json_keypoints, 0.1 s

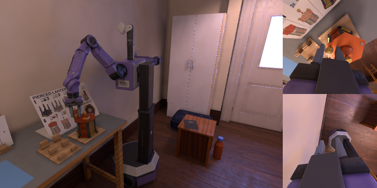R 269 -499 172, 0 0 -100, -97 -26 0, 36. L 165 624 143, 0 0 -100, -86 -51 0, 36. Base. Camera -535 1332 607, 32 -89 -33, -94 -34 1
{"right": {"points": [269.6, -499.3, 292.4, 296.3, -491.8, 172.4, 242.6, -506.3, 172.4]}, "left": {"points": [165.8, 623.1, 262.8, 141.3, 609.1, 142.8, 189.5, 637.9, 142.8]}, "base": [0.0, 0.0, 0.000]}

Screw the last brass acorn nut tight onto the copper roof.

{"right": {"points": [269.7, -499.4, 292.3, 296.4, -491.9, 172.3, 242.7, -506.5, 172.3]}, "left": {"points": [166.7, 623.4, 268.7, 142.3, 609.5, 148.7, 190.5, 638.3, 148.7]}}
